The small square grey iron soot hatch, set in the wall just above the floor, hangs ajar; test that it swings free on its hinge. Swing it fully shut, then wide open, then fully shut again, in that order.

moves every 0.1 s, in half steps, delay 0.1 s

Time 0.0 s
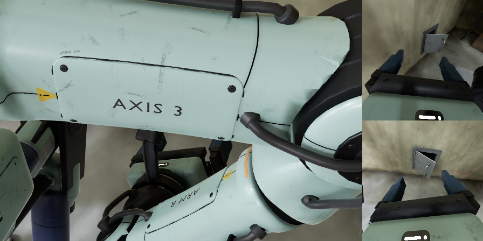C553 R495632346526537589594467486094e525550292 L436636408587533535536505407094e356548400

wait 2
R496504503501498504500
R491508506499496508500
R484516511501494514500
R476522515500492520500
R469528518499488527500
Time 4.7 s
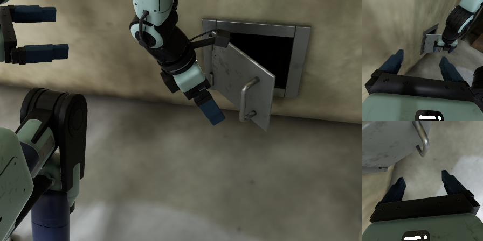C553 R502677395537593499531487406094e482551373 L436636408587533535536505407094e356548400

R508500501502500498490 L492498501
R524500500508498490500 L474494505
R544502498517496481479 L449488509
R559504499523494471500 L422482516
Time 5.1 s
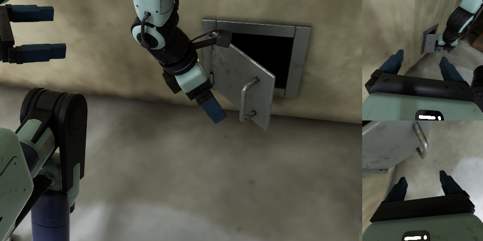C553 R505677395541591503531489405063e482552373 L433635408587533535536505407094e354546399

R567508502527494469476e521534484 L404478520
R566512506529494468500e534548473 L394476522
R554518508526494475487e539552466 L400476519
R538520509517496483500e529548470 L416480518
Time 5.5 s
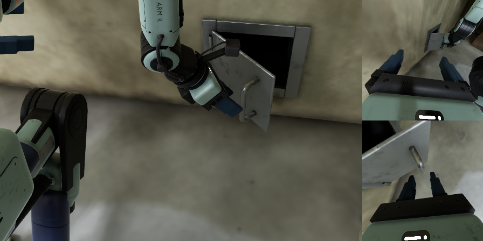C553 R516679396556581517533497406026e486558370 L417631412587533535536505407094e344540398

R526518509e520534478 L439486511
L465494507
hold
hold
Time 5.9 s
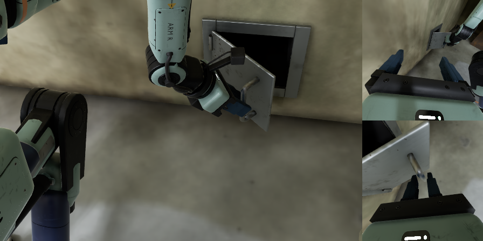C553 R519681397559578521533500406026e488563367 L409629413587533535536505407094e339537397

R500500500500500500474
hold
hold
hold
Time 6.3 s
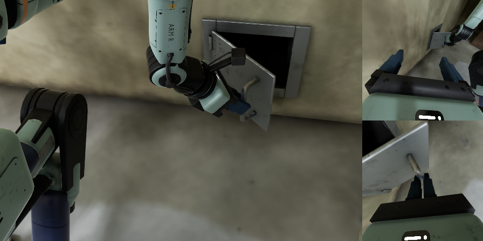C553 R519681396559578520533500406012e489563367 L409629413587533535536505407094e339537397

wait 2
R512500510500494500500e512504490
R530500521502488500500e528508476
R556500540502480498500e540516464
R572502558502474498500e534522465
R574502570502472498500
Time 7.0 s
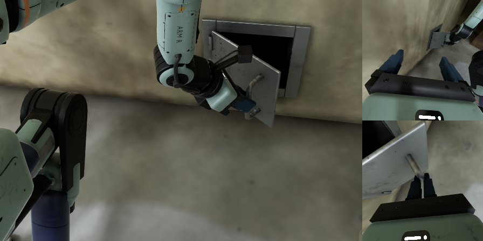C553 R525681399558578524539500408012e494565363 L409629413587533535536505407094e339537397

R562502572502472498500
R544502563502478498500
R530502551502482500500
R517502538502488500500
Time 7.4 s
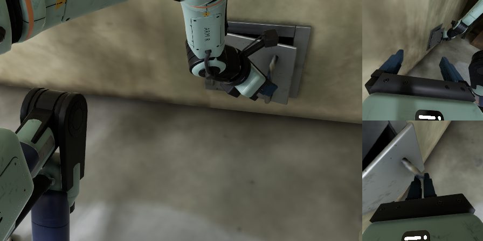C553 R535681410555577533552500415012e494569361 L409629413587533535536505407094e339537397

R509502527500492500500
hold
R499502506500498500500
hold
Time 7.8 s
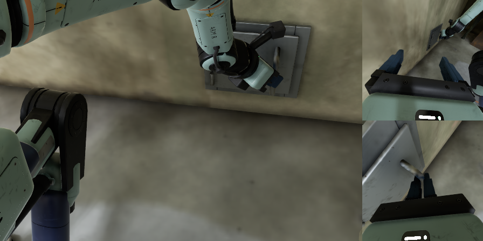C553 R537682414554577535555499417012e493570361 L409629413587533535536505407094e339537397

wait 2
R496502499500500502500
R490500490500504502500
R478500471500510502500
R463500454500514502500
R446500437498520502500
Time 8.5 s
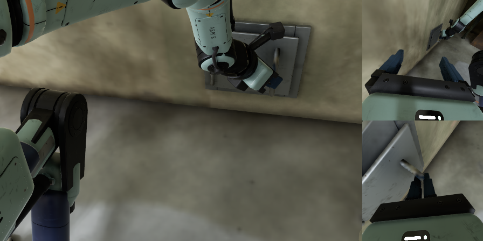C553 R536682411555577533552500415012e494568361 L409630413587533535536505407094e339537397

R430500431499524504500
R414500432499530504500e506482501
R403500439499530504500
R393500451499530506500
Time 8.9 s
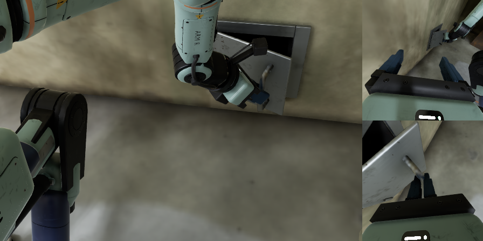C553 R526681400559577525539500408012e495565361 L409629413587533535536505407094e339537397

R390500463499530506500
R386500478499530506500
R382500491499530504500
R381500506499530504500
